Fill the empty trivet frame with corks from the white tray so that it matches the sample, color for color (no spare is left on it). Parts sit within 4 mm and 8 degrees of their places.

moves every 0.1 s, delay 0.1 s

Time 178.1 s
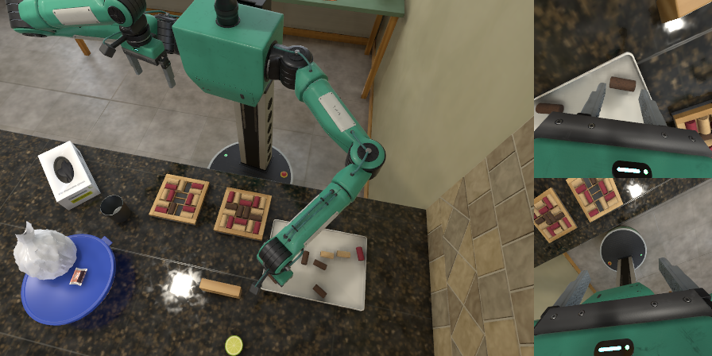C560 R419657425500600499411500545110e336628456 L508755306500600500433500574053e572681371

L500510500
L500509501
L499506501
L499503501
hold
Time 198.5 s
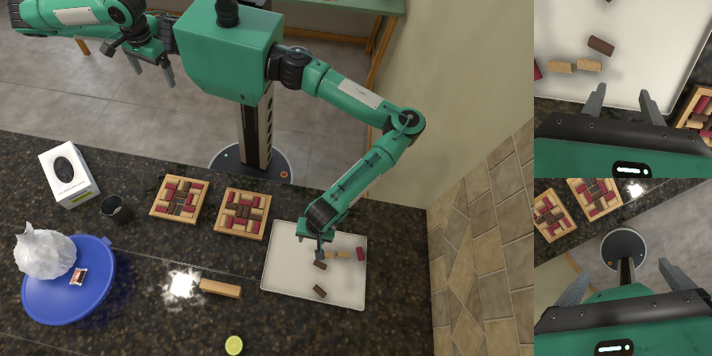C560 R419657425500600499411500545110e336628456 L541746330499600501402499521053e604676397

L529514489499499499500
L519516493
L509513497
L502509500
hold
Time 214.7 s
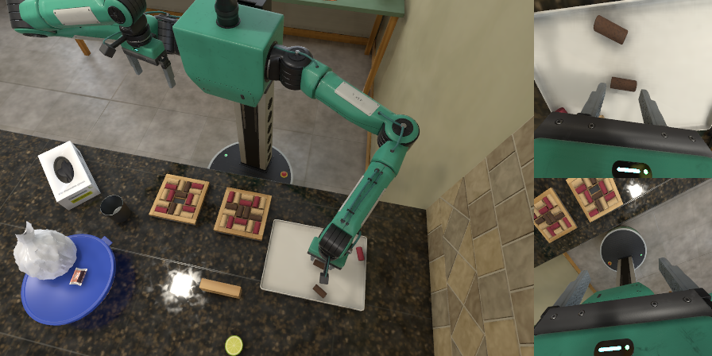C560 R419657425500600499411500545110e336628456 L548754316500600500412500547053e599679392

L499498502
L498498502
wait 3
L499503501
L499507500
L500509500
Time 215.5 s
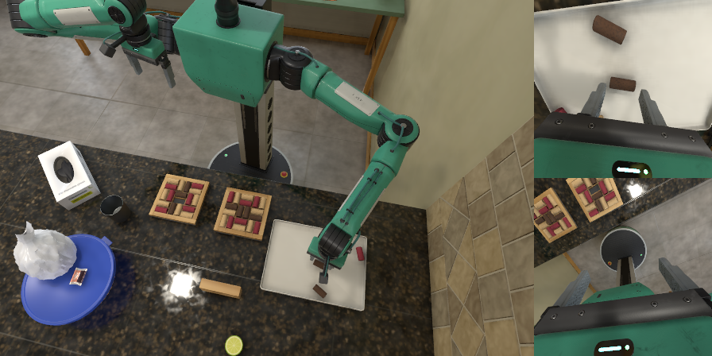C560 R419657425500600499411500545110e336628456 L547755316500600500412500547053e599679391

L500508500
L500506501
L499504502
hold
hold
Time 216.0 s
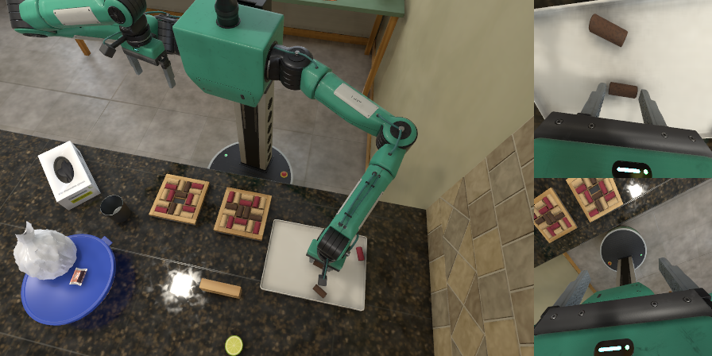C560 R419657425500600499411500545110e336628456 L547760316500600500412500547053e598680391

L500498501500500500486
hold
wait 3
L499499501500500500494
hold
hold
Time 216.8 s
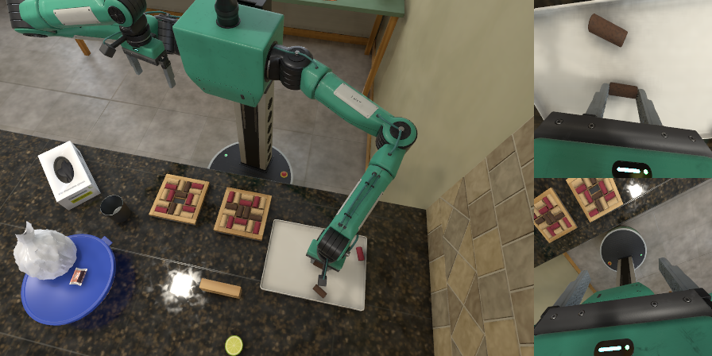C560 R419657425500600499411500545110e336628456 L547760316500600500412499547044e598680390

L500492502499500500506
L499485502
L496475503e500491499
L490469506
L477469512501499500500
L465474517501498500500
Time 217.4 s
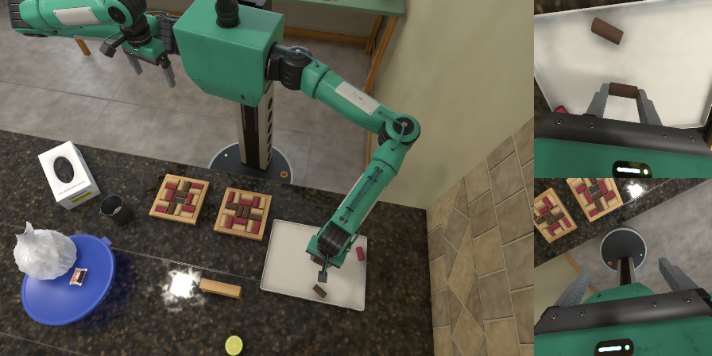C560 R419657425500600499411500545110e336628456 L546750317499600499412500547044e599677392

L457479520500497500500
L453485522500497500500
L452490523500497500500e483496485
L452492523500497500500e481495483
L452493523501497501500e479496482
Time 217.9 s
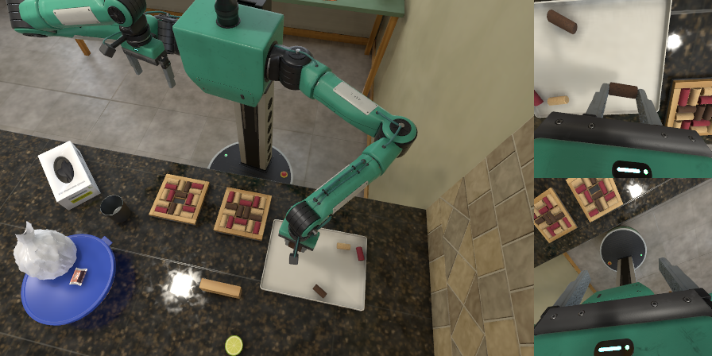C560 R419657425500600499411500545110e336628456 L523741327500600499410500543044e594675386

L452495523501497501500e475498480
L452496522500497500500
L452497523500497500500
L452498523500497501500
L452498523500497501500e466499480
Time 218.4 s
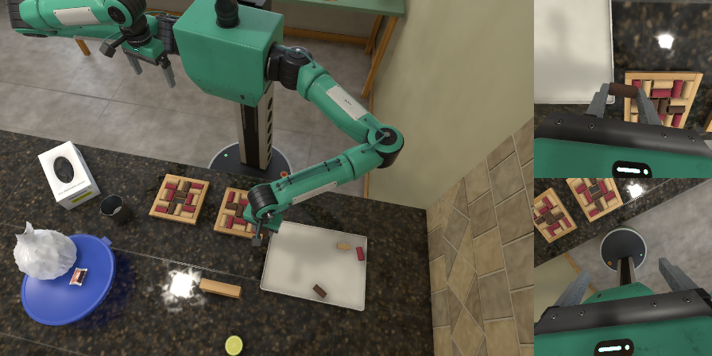C560 R419657425500600499411500545110e336628456 L497738339501600500407501537044e581674376

L452499523500497500500e463497480
L452499523500497500500e461500481
L452499523500497501500e460501483
L452500523500497501500e457502484
L452501523500497501500e455502486
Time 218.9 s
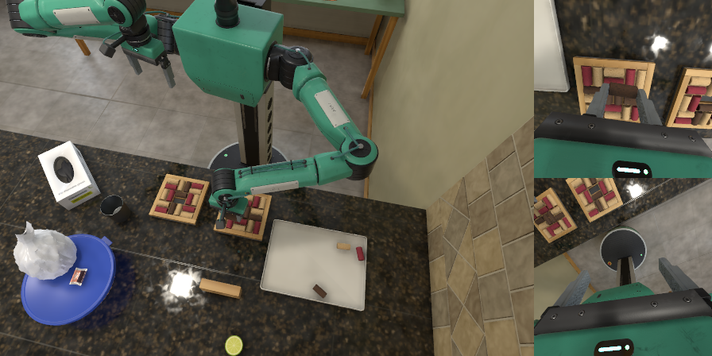C560 R419657425500600499411500545110e336628456 L471738351500600500405500531044e562673366

L452501523500497501500e453502488
L453502523500497500500e452503490
L453502522500497500500e452503493
L453504523500497501500e453505495
L454506523500497501500e454504498
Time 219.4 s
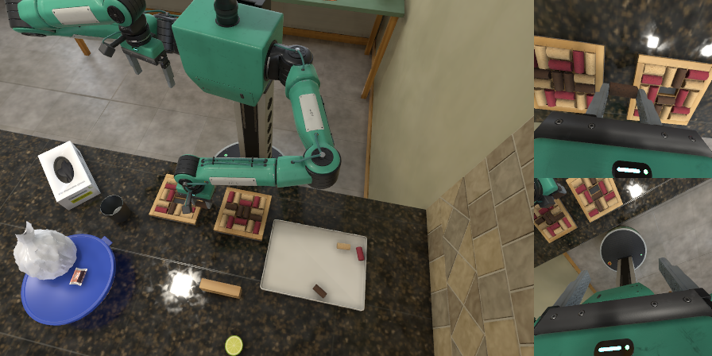C560 R419657425500600499411500545110e336628456 L444740363501600500403501526044e536674360

L457507521500497501500
L462512519
L471514514
L481516509
L492513504
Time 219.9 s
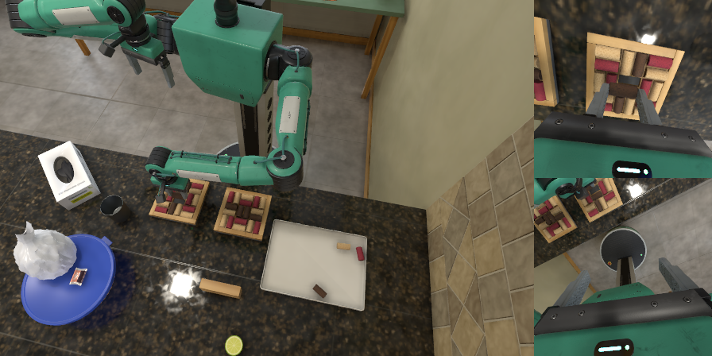C560 R419657425500600499411500545110e336628456 L422746373500600500402500522044e513678361

L499509502
L501504501
hold
hold
hold
hold
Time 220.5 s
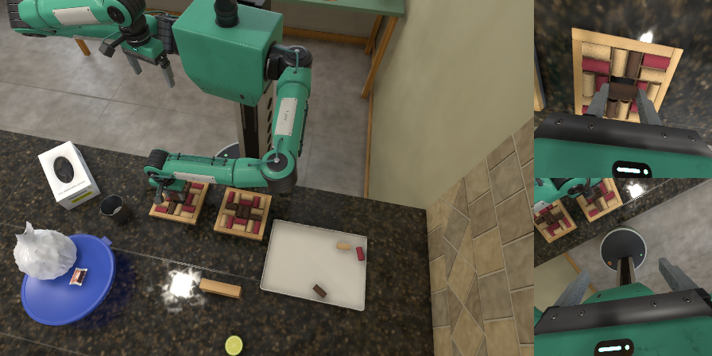C560 R419657425500600499411500545110e336628456 L420750374500600500402500522044e511681361

L503500500
hold
hold
L501499500
hold
hold
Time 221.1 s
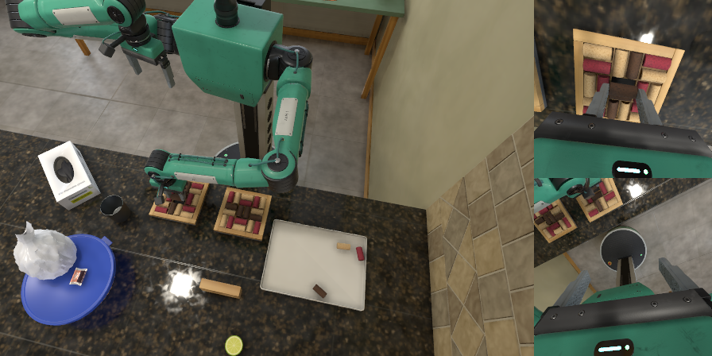C560 R419657425500600499411500545110e336628456 L420750374500600500402500522044e511681361

L501503502
L501506503
L500508503
L500508502
L501507501
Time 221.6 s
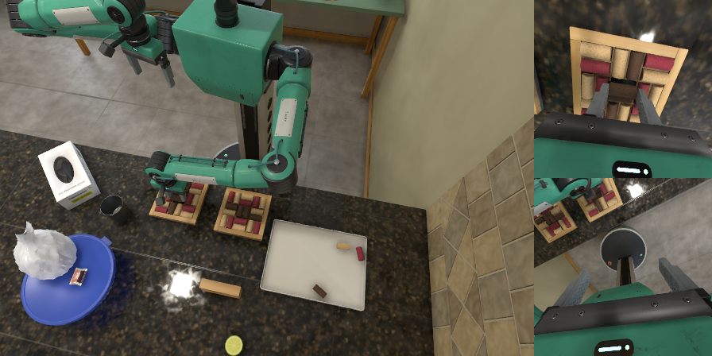C560 R419657425500600499411500545110e336628456 L420753375500600500402500522044e511682361

L501506500
L501504500
L501502501500499500510
L501500501500499500505
hold
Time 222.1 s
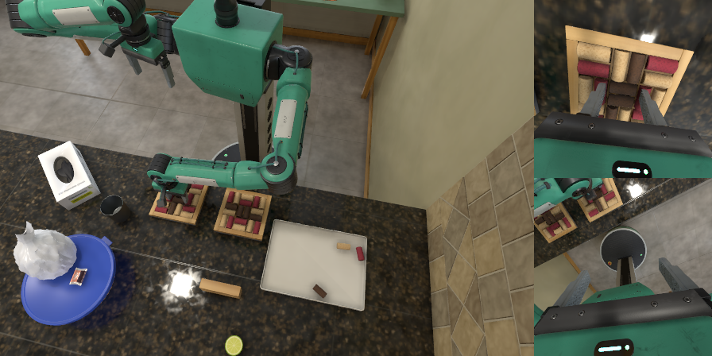C560 R419657425500600499411500545110e336628456 L420756374500600500402500521054e511684361

hold
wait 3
L501495501
L501488501500500500521e500490499
L502478502
L503468503
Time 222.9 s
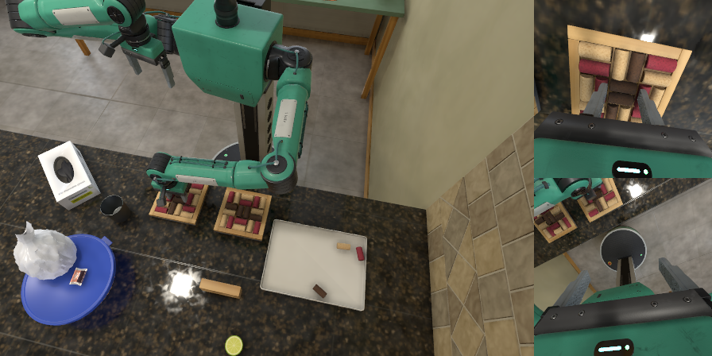C560 R419657425500600499411500545110e336628456 L420754374500600500402500521053e511682361

L505460505
L509458508
L511460509
L512465510
L512473510e508484500
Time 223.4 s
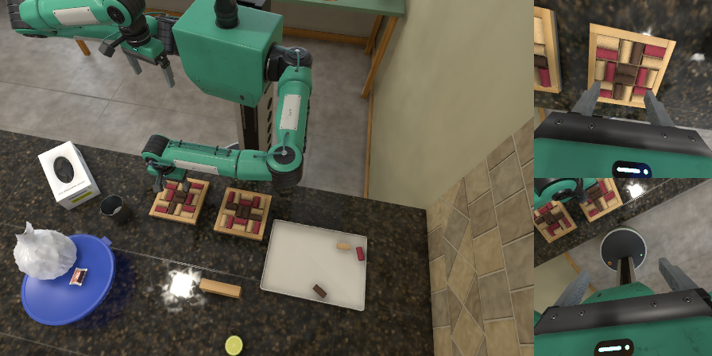C560 R419657425500600499411500545110e336628456 L423734377500600500402500521070e515672361

L510480508
L507487506
L505492505
hold
hold
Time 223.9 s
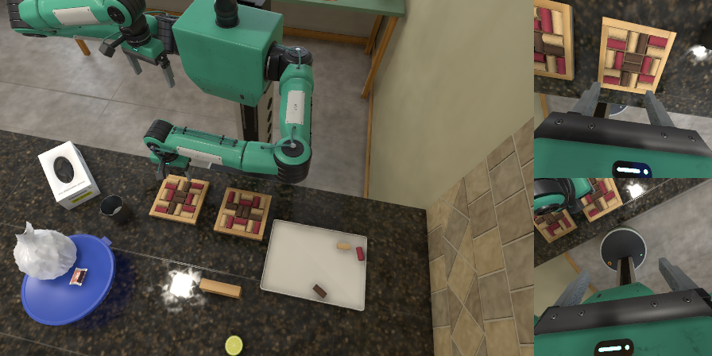C560 R419657425500600499411500545110e336628456 L428724380500600500402500521070e518666361

L501499501
hold
hold
hold
hold
